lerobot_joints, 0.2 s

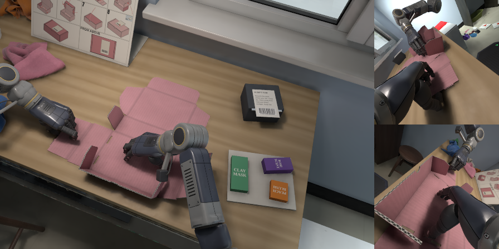R joints 24 43 -58 79 68 -80 -57, 467 -12 15, 1 3 -100, -4 100 3, 96, tips 15 -11 122, 21 106 124, 4 107 125, -13 107 121, -28 104 102. L joints 65 74 -107 71 131 -67 -98, 449 257 4, 1 -18 -98, -3 98 -18, 29, tips 15 -17 107, 16 -77 107, 6 -44 74, -10 -40 66, -22 -39 60. Torso joints 526. Base. Camera 122 -223 807, 55 16 -82, 38 -92 8
{"right_j1.pos": 23.8, "right_j2.pos": 43.0, "right_j3.pos": -58.2, "right_j4.pos": 78.8, "right_j5.pos": 68.3, "right_j6.pos": -80.3, "right_j7.pos": -57.0, "right_grip.pos": 100, "right_thumb_x.pos": 15.3, "right_thumb_y.pos": -11.0, "right_thumb_z.pos": 121.9, "right_index_x.pos": 21.3, "right_index_y.pos": 106.1, "right_index_z.pos": 124.1, "right_middle_x.pos": 4.1, "right_middle_y.pos": 106.5, "right_middle_z.pos": 124.9, "right_ring_x.pos": -12.8, "right_ring_y.pos": 107.0, "right_ring_z.pos": 121.4, "right_little_x.pos": -27.8, "right_little_y.pos": 104.5, "right_little_z.pos": 102.1, "left_j1.pos": 64.7, "left_j2.pos": 74.0, "left_j3.pos": -107.0, "left_j4.pos": 71.4, "left_j5.pos": 131.0, "left_j6.pos": -66.9, "left_j7.pos": -97.7, "left_grip.pos": 30, "left_thumb_x.pos": 15.4, "left_thumb_y.pos": -16.7, "left_thumb_z.pos": 106.6, "left_index_x.pos": 16.3, "left_index_y.pos": -77.1, "left_index_z.pos": 107.5, "left_middle_x.pos": 6.1, "left_middle_y.pos": -43.5, "left_middle_z.pos": 74.2, "left_ring_x.pos": -9.8, "left_ring_y.pos": -40.4, "left_ring_z.pos": 66.0, "left_little_x.pos": -21.6, "left_little_y.pos": -39.1, "left_little_z.pos": 59.5, "t1.pos": 526.0, "forward.pos": 0.0, "left.pos": 0.0, "turn_left.pos": 0.0}

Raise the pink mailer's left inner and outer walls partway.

{"right_j1.pos": 23.0, "right_j2.pos": 43.0, "right_j3.pos": -58.9, "right_j4.pos": 77.4, "right_j5.pos": 67.3, "right_j6.pos": -80.0, "right_j7.pos": -56.7, "right_grip.pos": 100, "right_thumb_x.pos": 15.3, "right_thumb_y.pos": -8.2, "right_thumb_z.pos": 122.4, "right_index_x.pos": 20.9, "right_index_y.pos": 105.9, "right_index_z.pos": 123.7, "right_middle_x.pos": 1.1, "right_middle_y.pos": 105.6, "right_middle_z.pos": 127.0, "right_ring_x.pos": -12.8, "right_ring_y.pos": 106.9, "right_ring_z.pos": 121.5, "right_little_x.pos": -27.7, "right_little_y.pos": 104.6, "right_little_z.pos": 102.2, "left_j1.pos": 64.0, "left_j2.pos": 73.5, "left_j3.pos": -107.2, "left_j4.pos": 71.0, "left_j5.pos": 130.4, "left_j6.pos": -66.3, "left_j7.pos": -97.5, "left_grip.pos": 30, "left_thumb_x.pos": 16.4, "left_thumb_y.pos": -16.7, "left_thumb_z.pos": 106.6, "left_index_x.pos": 16.3, "left_index_y.pos": -77.2, "left_index_z.pos": 107.5, "left_middle_x.pos": 6.2, "left_middle_y.pos": -43.6, "left_middle_z.pos": 73.8, "left_ring_x.pos": -9.8, "left_ring_y.pos": -40.3, "left_ring_z.pos": 65.7, "left_little_x.pos": -21.4, "left_little_y.pos": -39.1, "left_little_z.pos": 59.6, "t1.pos": 525.3, "forward.pos": -0.1, "left.pos": 0.0, "turn_left.pos": 0.0}
